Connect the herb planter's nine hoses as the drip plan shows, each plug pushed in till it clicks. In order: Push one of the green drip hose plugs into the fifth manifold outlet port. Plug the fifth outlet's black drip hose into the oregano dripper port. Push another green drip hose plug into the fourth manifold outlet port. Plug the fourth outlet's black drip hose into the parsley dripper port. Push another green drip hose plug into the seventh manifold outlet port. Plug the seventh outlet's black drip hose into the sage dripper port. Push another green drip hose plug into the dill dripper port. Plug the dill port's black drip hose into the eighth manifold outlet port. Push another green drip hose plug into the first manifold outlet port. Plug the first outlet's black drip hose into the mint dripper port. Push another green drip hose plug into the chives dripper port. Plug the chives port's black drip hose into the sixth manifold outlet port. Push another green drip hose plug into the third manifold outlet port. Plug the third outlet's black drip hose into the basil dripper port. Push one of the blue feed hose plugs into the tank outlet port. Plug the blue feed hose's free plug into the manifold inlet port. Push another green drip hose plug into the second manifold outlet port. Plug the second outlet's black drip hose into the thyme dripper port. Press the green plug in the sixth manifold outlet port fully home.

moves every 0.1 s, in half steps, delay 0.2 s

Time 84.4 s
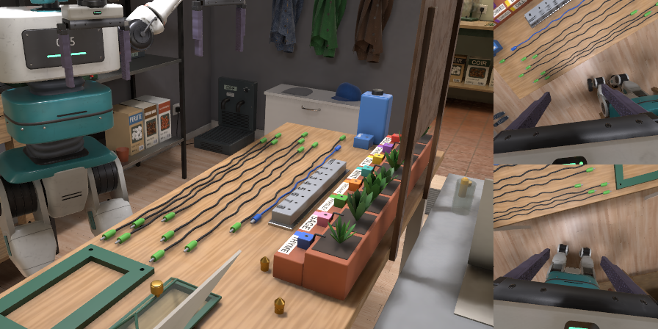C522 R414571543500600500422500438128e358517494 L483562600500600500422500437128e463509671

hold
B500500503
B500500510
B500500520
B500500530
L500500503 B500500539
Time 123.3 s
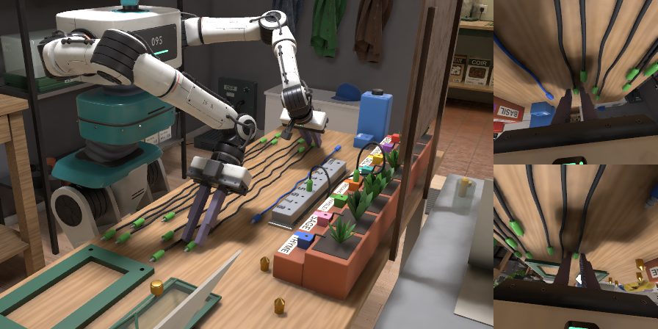C522 R475634467466571438588501452020e442544483 L558634619534571562412500548021e523549641

hold
R500500500500500500480 L500500500500500500480
hold
hold
hold
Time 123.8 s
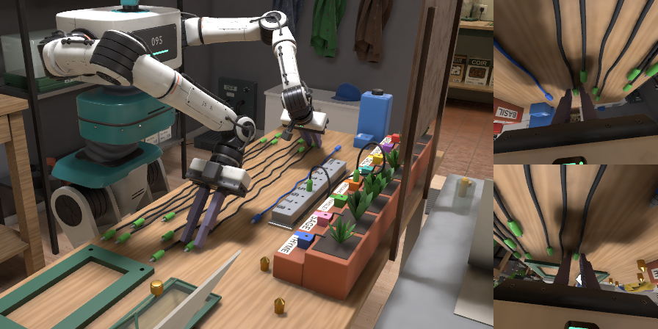C522 R475635467466571438588501452020e441544482 L558635619534571562412500548021e523549641

hold
hold
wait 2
R499490502500502497500 L498492499496498499500
R499480504502504494500 L495480496493496499500
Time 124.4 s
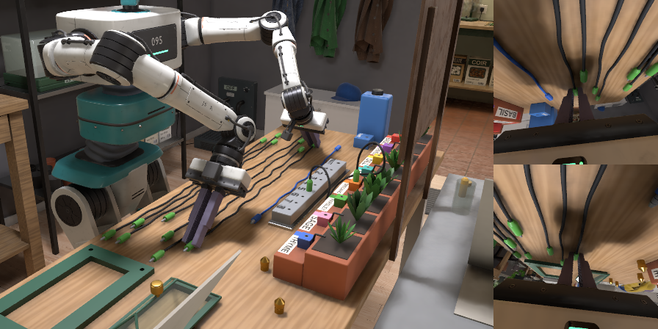C522 R475635467466571438588501452011e441544482 L558635619534571562412500548012e523549641

R498462509506506489500 L489460494487492500500e499466524
R499444512508510483500 L485444493481490498500
R498428516509514479500 L482430491477488497500
R497420520511516476500 L480420490476484499500
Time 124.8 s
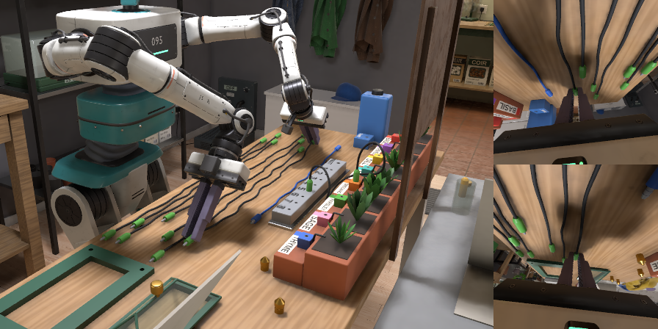C522 R474630468468574441586497450011e438541481 L557630619532574559411503545012e523545644

R496414525513516477500 L476414486473484499500
R492410529513518477500e440458489 L474412482473484499500e484452546
R491408534511518476500e441458491 L470408479473484499500
R492408537511516476500e444466494 L467406477473484499500
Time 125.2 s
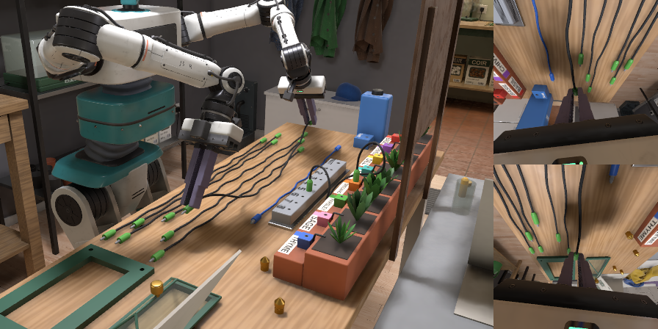C522 R474613472476583450579487440011e425532476 L552613616529584547407513534012e521536656

R499412537513516474500e451472497 L466412468473484499500
R512422537513518474500e466476501 L468422460473482499500
R535440533514518476500e489480507 L472440442471482498500
R561458530514518473500 L477458423470482496500
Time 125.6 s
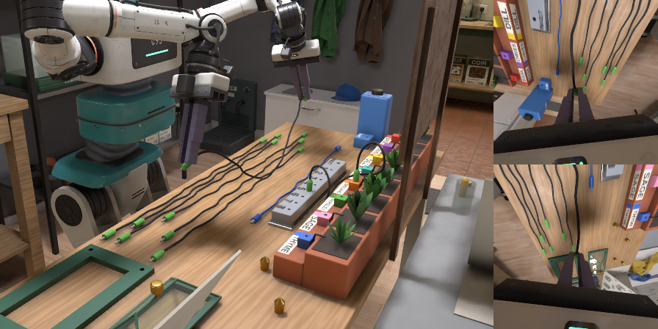C522 R472593480488591461567479429011e413524474 L545593610525592531404520519012e517526664

R586476527512518471500 L480476406470484496500
R601488526514518470500 L482488397468484498500
R607492526514518470500 L483494392467482497500e502496458
R610490525515518468500 L483492390467482497500e499494459
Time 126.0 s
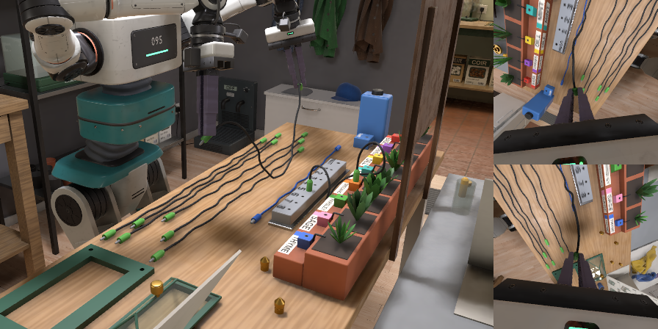C522 R487582488504596473550474417011e417521477 L539582591525596511403525498012e516522657

R608490524515518468500 L483490390467484497500e499498456
R608492524513518467500 L483490390467484497500e499502459
R610492523512518469500 L484490391465482496500e498500458
R608490524512518469500 L484490394465482496500e497502459
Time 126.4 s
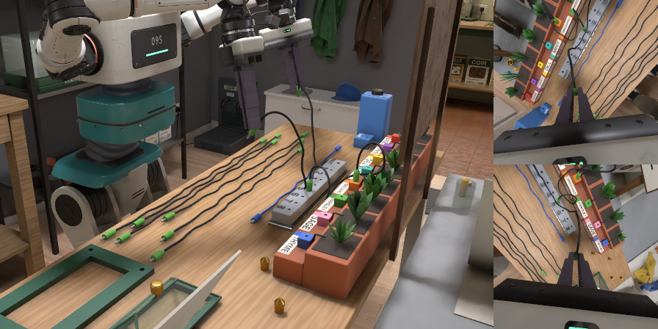C522 R508580493520596481534475409012e424521480 L536581570527596494405525481012e516522649

R601496521513518467500 L490500400467484497500e498508463
R591506513513518467500 L495514412467484497500e502514471
R574524503514516470500 L508534432467484497500e509524489
R555538495512516471500 L519554454468484495500e515534504
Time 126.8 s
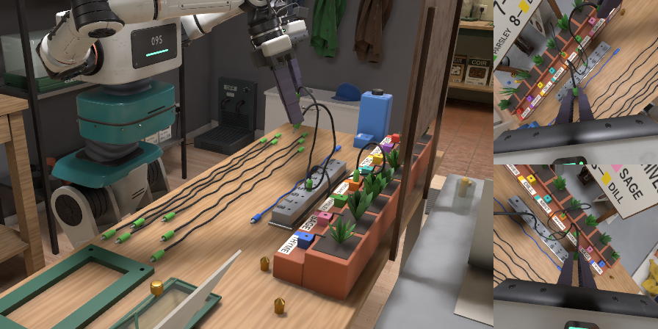C522 R533579499541590487512480403012e435524485 L533580544532591472410520461012e516523637

R543550488511518470500 L525572471470484496500e520544516
R535558482511518470500 L528580481470484496500e522550517
R531560484512516471500 L528584481470486496500e520556513
R528560484513514474500 L526582483471486498500
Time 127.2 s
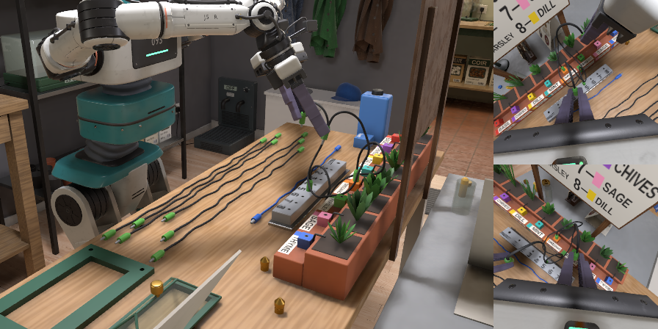C522 R545587497558581488495488401012e435532481 L537592535539581457417511446012e519532639

R526558487510510480500 L524576486478488498500
R521556489507508485500 L521568486486492499500
R518550494e512526501 L516558487491496498500
R515542497501502496500e512518504 L511546489496498499500
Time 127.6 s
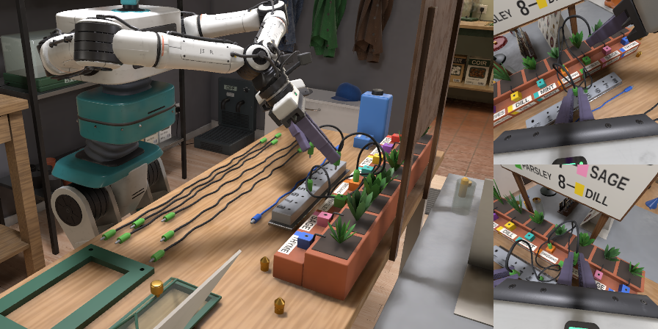C522 R551599495569572488485498401012e434539478 L542608531545572447422502437012e522542640

R510528497 L508530493
R504518498 L504516498
R503506500 L501508498
hold
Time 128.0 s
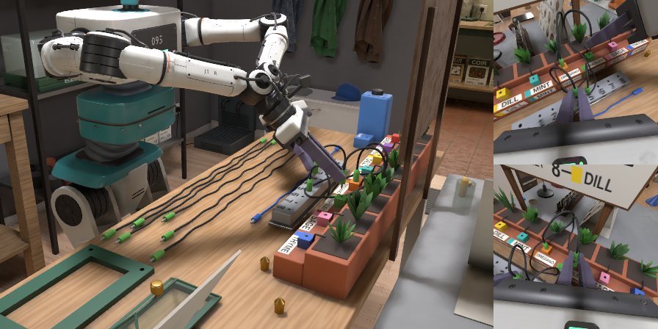C522 R554608493571569488483500401012e437544479 L545618529546570445424500435012e523550638

hold
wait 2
R499510502 L500506503498500499500
R499518502 L500514503497500498500
R499520502500500497500 L502518501e500508497
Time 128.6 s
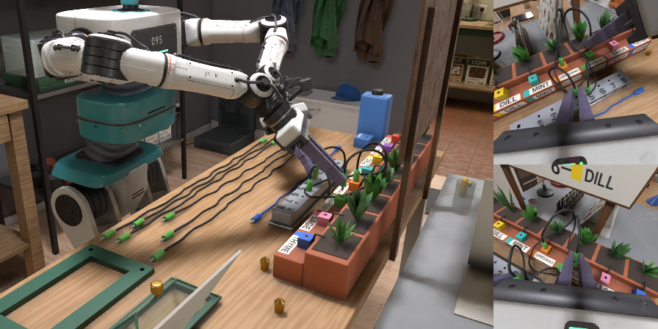C522 R554609493571569488483500401012e437544479 L545619529546570445424500436012e523551637

R500518500 L502520501
R500522500499500502500 L500522500
R500526500501500506500 L499528502503498502500
R500538500e511506506 L499536502506500505500
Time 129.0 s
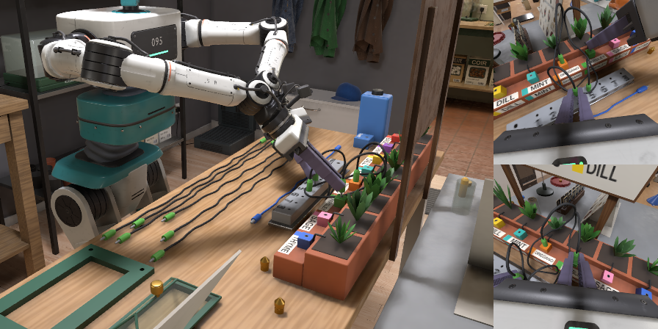C522 R554613494572568488483500401012e437547479 L545622529547568444423500436012e523553638

R498546499502500507500 L499542502506500505500
R497542500 L499542502506500505500
R497540500503500510500
hold
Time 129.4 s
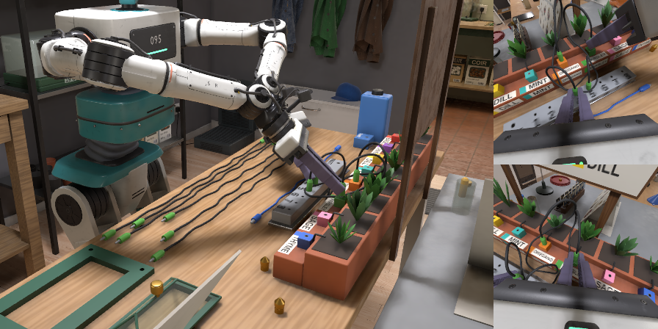C522 R554615494572568487483500401012e438548480 L545625529548568444424501435012e523555636

hold
R497518500502500504500 L499516502503500502500
R500504500500500500510 L499504502500500500510
R500502500500500500508 L500500500502500501509
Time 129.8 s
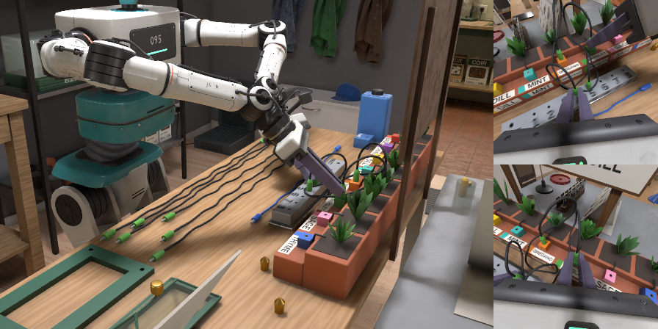C522 R554616494572568487483500401012e438548479 L545626529548568445424501435012e523555637

L500500500502500501500
L500498500
hold
hold
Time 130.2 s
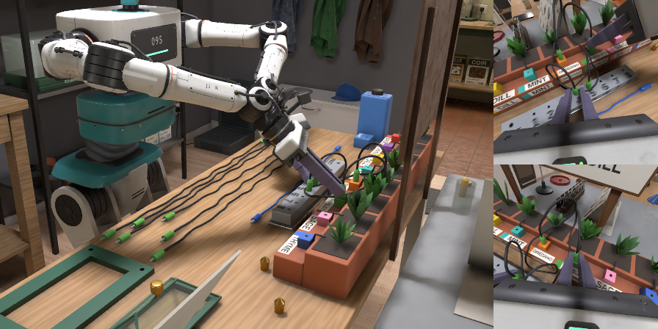C522 R554616494572568487483500402012e438548479 L545626529548568445424501435022e523555637

R497498500 L500498500
R494492501 L496494505
R489484501 L493486509
R476470504 L484472518
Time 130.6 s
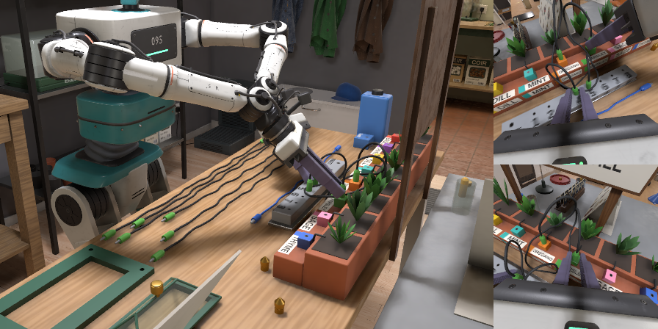C522 R554616494572568487483500401020e438548479 L545626529548568445424501435021e523555637

R464458507 L476458527e503468528
R455448508 L470446535e503460535
R453442508500500503500 L467442538502500501500e500460533
R456438511498498506500 L470436535506502502500e497450533
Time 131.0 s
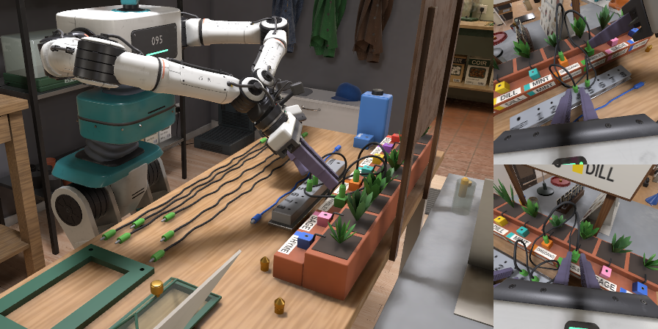C522 R549610494572568487483500401020e433544476 L542620533548568444424501435021e523551641

R461438510495494509500 L475428529512506501500e491440521
R472436506492490517500 L481418521517510501500e485432509
R481434505491488524500 L484414513524512501500e480426500
R487432507489484527500 L488408509529516502500
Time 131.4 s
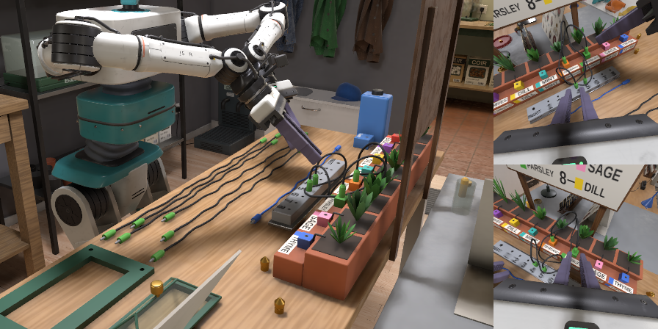C522 R540596496570570487485497401020e425537474 L535605541546570446423503437021e522540648

R488434506488482529500 L491406508533518503500
R482442501486482530500e522458530 L493418512533518503500
R469456494486482530500e516464525 L494436521533518503500
R451476484488484529500e500476513 L500462536532518502500
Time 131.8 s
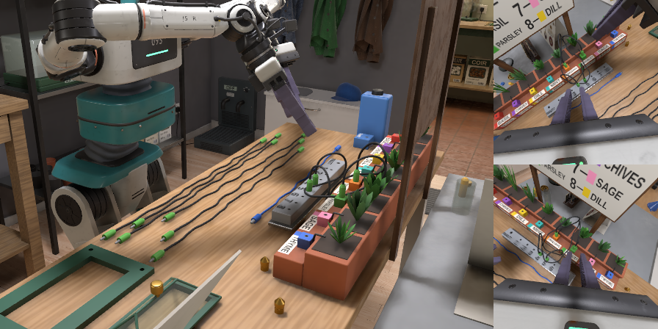C522 R536582497557581488498487401020e427527478 L533585543540581457416513448021e518525646

R436494475488484529500 L506486548532516502500
R423508465486482530500 L510504559532516502500
R418514461486482530500 L513512564532518502500
R415516459486484530500 L514516567533518503500
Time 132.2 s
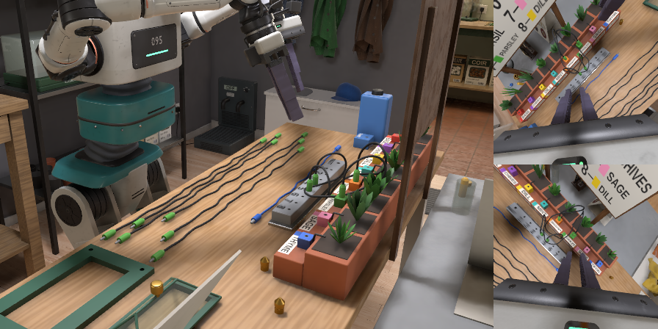C522 R526576494540591486515479403020e427522481 L532576551533590473409522464021e515520644

R414516460486484530500e469496488 L514518567533516503500e499496507
R414516460488484529500e469496488 L514516567532516502500
R415516459486484530500e470498489 L514514567532516502500
R415514459486482530500e472500491 L514514567532516502500
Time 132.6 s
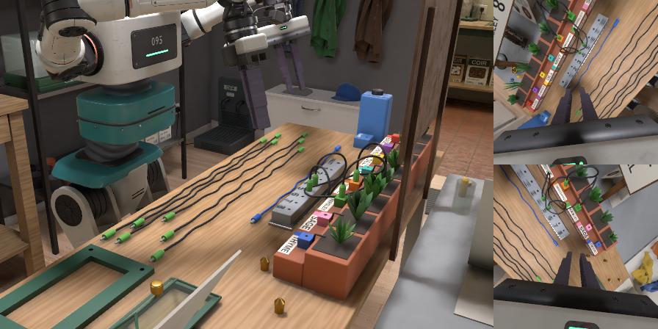C522 R507579486521596481533474409020e421521478 L535579565528596491405526483021e515520646

R417514460486482530500 L516514566532516502500
R418518461486484530500 L513518564532518502500
R424526463486484530500 L513526558533518503500
R438544472488484529500 L510542549533516503500
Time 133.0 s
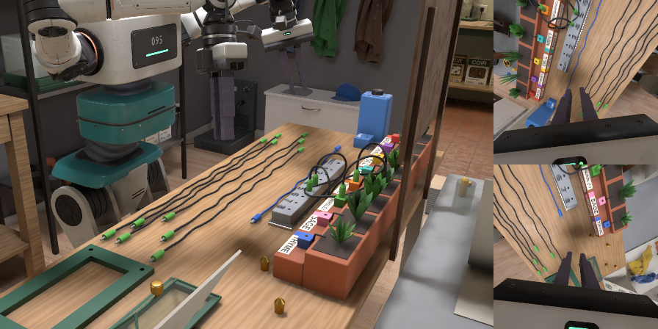C522 R486582475501596471552475419020e412522475 L538582582526596513404526504021e516520648

R452562477488484529500 L506560538532516502500
R464576484485484529500e523514500 L505578527532516502500e509526466
R473588492485482529500e538516504 L502588520532516502500e507532455
R478592493488482529500e545524505 L502592517529518502500e509538453
